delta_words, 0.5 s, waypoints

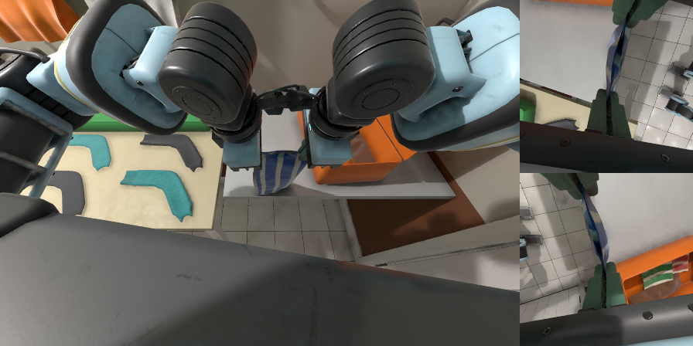R 91 277 226, -6 95 29, -3 -29 96, 3. L -7 278 223, 18 94 29, 2 29 -96, 3. Base. Head 9 57. Camera 1301, 0 84 54, 100 0 0

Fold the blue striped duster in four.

R up 6 near 27 tipnear 4 close 3 L right 1 up 5 near 27 tipnear 4 close 1 B500500500 E500500
